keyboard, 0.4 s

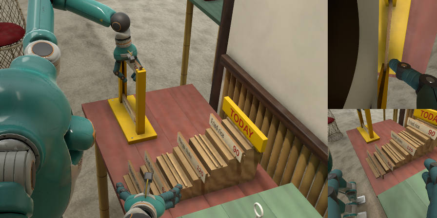R -3 744 678, 7 46 88, 100 0 -8, 126, tips 0 -75 146, 12 74 147, -12 74 147. L -98 821 1328, 13 99 1, -92 13 -38, 20, tips 0 19 146, 12 -18 147, -12 -18 147. Base. Camera 1022, 3 59 81, 100 -5 0

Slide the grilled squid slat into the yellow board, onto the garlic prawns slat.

L> a2 r12 w3 i2 j1 x20 thumb 0 -9 -3 index 0 7 -2 middle 0 7 -2
